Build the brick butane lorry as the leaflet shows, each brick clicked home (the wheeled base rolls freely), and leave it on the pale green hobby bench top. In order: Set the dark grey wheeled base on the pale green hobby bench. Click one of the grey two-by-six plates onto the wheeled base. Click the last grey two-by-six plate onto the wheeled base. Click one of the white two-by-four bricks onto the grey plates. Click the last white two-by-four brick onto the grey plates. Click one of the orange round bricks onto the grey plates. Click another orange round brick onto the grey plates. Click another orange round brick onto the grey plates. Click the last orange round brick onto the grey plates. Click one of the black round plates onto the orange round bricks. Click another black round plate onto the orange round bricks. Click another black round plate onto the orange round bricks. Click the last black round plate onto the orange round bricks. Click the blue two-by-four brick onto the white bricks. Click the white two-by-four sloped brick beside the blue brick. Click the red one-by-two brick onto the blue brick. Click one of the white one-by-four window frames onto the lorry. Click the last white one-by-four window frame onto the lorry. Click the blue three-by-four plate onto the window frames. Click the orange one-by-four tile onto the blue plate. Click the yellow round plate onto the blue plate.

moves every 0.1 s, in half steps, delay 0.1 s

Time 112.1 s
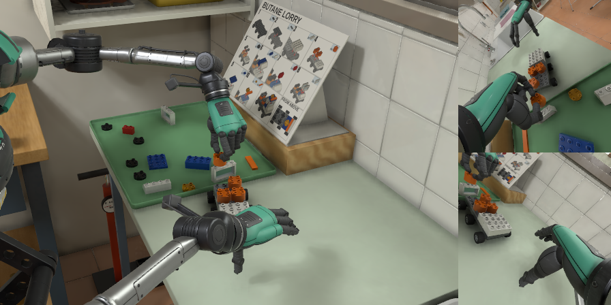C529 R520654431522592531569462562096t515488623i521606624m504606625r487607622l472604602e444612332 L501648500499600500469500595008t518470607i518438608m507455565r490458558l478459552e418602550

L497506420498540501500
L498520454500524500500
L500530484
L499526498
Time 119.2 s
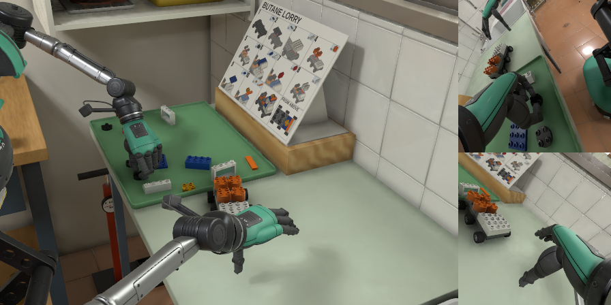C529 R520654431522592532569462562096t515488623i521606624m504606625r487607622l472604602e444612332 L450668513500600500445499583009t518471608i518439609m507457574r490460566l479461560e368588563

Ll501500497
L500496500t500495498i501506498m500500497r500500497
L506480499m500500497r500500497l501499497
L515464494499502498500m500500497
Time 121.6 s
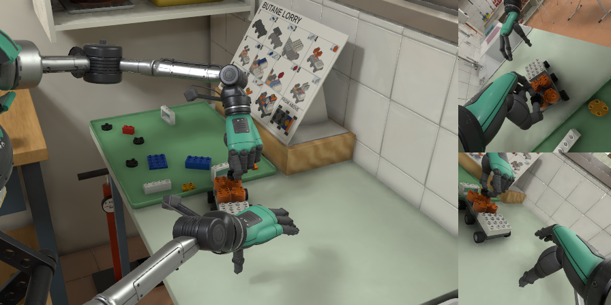C529 R520654431522592531569462562096t515488623i521606624m504606625r487607622l472604602e444612332 L509652491500600500481500598008t518470607i518438609m507455565r490458558l479459552e429604540

L500500500500502500500
L500500500498510497500
L502502499498516492500
L502502499499512494500
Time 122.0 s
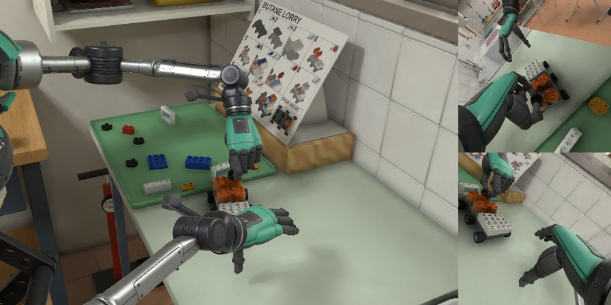C529 R520654431522592532569462562096t515488623i521606624m504606625r487607622l472604602e444612332 L509652491502600499488501599008t518470607i518438609m507455565r490458558l479459552e429605540

L500502500
L498504501
L498506501
L500504500
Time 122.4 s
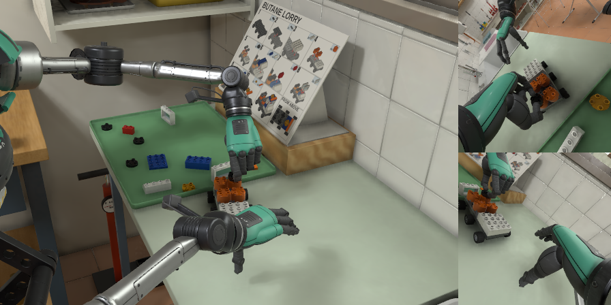C529 R520654431522592532569462562096t515488623i521606624m504606625r487607622l472604602e444612332 L509653491503600499489502599008t518470607i518438609m507455565r490458558l479459552e429605539

L500502500
hold
hold
L500510500
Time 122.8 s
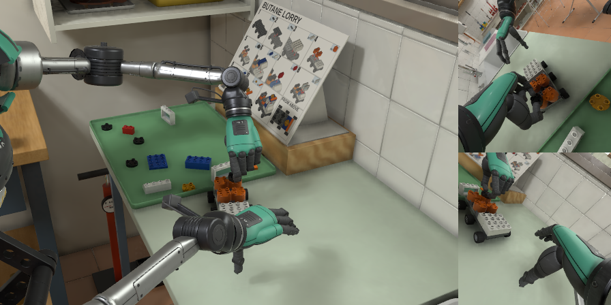C529 R520654431522592532569462562096t515488623i521606624m504606625r487607622l472604602e444612332 L509653491503600499489502599008t518470607i518438609m507455565r490458558l479459552e430605539

L500518500
L498522501
L499522503
L499520503504500502500
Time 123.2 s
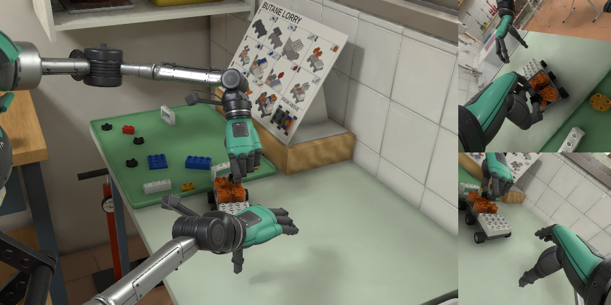C529 R520654431522592532569462562096t515488623i521606624m504606625r487607622l472604602e444612332 L510655490504600498489502599008t518470606i518438608m507455565r490458558l479459552e430606539

L499518503508500502500
L499518503510500501500
L498518501510500501500
hold
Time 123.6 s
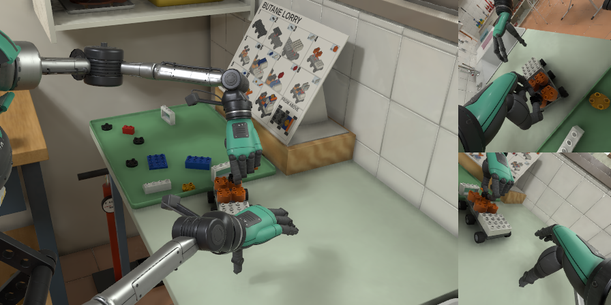C529 R520654431522592532569462562096t515488623i521606624m504606625r487607622l472604602e444612332 L510655491504600503489497599008t518470607i518438607m507455565r490458558l479459552e430605539

L499516503
L499512503498500501500
L499506503496500500500
L499502503494500501500
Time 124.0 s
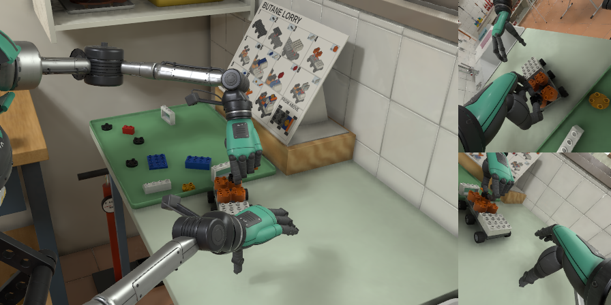C529 R520654431522592532569462562096t515488623i521606624m504606625r487607622l472604602e444612332 L510655491503600502489498599008t518470607i518438607m507455565r490458558l479459552e430605539

L498500501493502500500
L500500500
hold
L500500500
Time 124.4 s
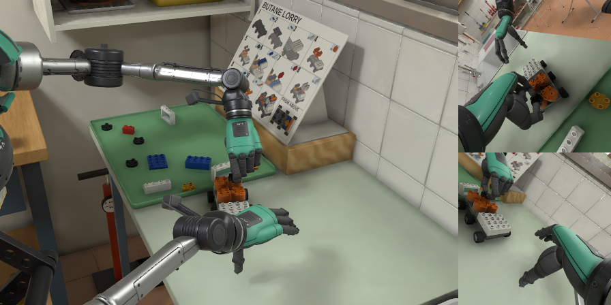C529 R520654431522592532569462562096t515488623i521606624m504606625r487607622l472604602e444612332 L510654491503600499490502600008t518470607i518439608m507455565r490458558l479459552e430606539

Li501505498
Lt500498499i501503499
L500498500t500499500i500501500
Lt500501500i500499500
L500496500t500502500
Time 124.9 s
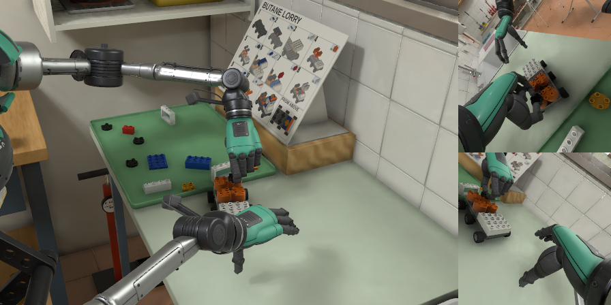C529 R520654431522592531569462562096t515488623i521606624m504606625r487607622l472604602e444612332 L510654491503600499490501600008t518470607i518438609m507455565r490458558l479459552e430606539

L498494501t500503501i500498500
L493480504t499505500i499494500m500501502r500500502l500500502
L483466510500496500500t499505500i499492499m500501505r500500503l500502503
L454474525500490500500m500501507r500501504l500501505
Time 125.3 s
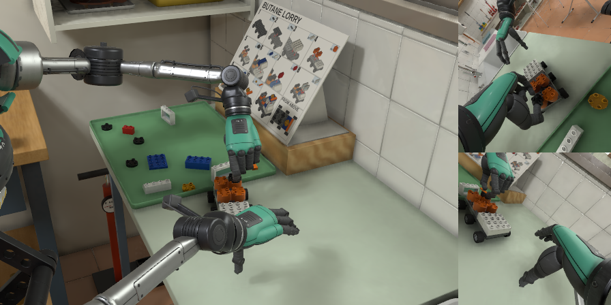C529 R521654431522592532569462562096t515488623i521606624m504606625r487607622l472604602e444612332 L509652491504600499490501599014t518474608i518434608m507456566r490458559l479459553e429605540

L427492541498484501500t500501499m500500506r500500504l500501504e424490568
L409508554499482503500t500500499m500500505r500500502l500500503e404488573
L404512557499480503500r500500502
L403516556499480503500r499500502l500500502
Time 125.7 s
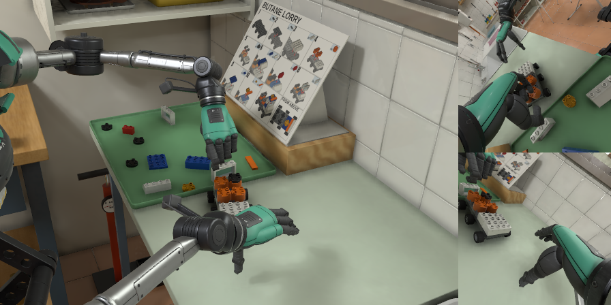C529 R520654431522592532569462562096t515488623i521606624m504606625r487607622l472604602e444612332 L491651502503600500477501597018t517476606i517430607m507456574r490458563l478461558e409603555

L403518556499480503500
L403518556501480502500r500501501
L404518557501480502500r500501501
L404518557499480503500
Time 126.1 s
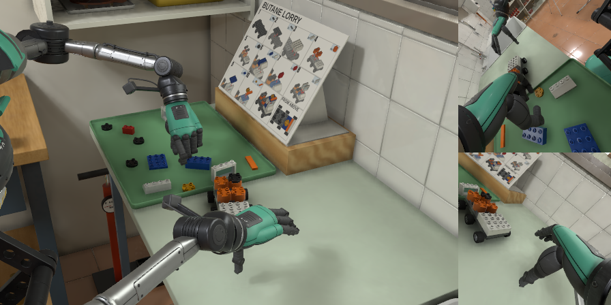C529 R520654431522592532569462562096t515488623i521606624m504606625r487607622l472604602e444612332 L470655513502600500462501593018t517476606i517430607m507456574r490459565l478461560e385597563

L404518557499480503500r500501501
L404520555499482503500
L408522553499482503500
L424526545499484503500e428462485
